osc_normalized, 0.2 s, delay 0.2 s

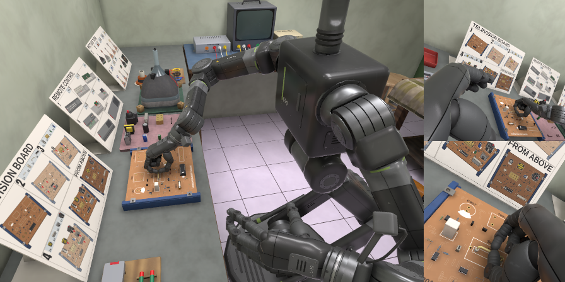R 504 -55 31, 13 17 -98, 99 -2 13, 0, tips 17 37 106, 19 52 108, 6 44 68, -10 41 61, -22 41 55. L 277 352 281, 9 -96 -27, -99 -8 -7, 96, tips 15 12 123, 21 -106 124, 4 -106 125, -13 -107 122, -28 -104 102. Base. Camera 414 658 685, -11 -79 -60, -99 15 -1

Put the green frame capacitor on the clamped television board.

[-0.004, -0.092, 0.101, 0.000, 0.000, 0.000, 0.90, 0.000, 0.011, -0.006, 0.000, 0.000, 0.000, 0.000, 0.000, 0.009, 0.000, -0.006, 0.013, 0.006, 0.000, 0.007, 0.000, 0.000, 0.000, 0.000, 0.000, 0.000, -1.00, 0.000, 0.000, 0.000, 0.000, 0.000, 0.000, 0.000, 0.000, 0.000, 0.000, 0.000, 0.000, 0.000, 0.000, 0.000, 0.000, 0.000, 0.000]
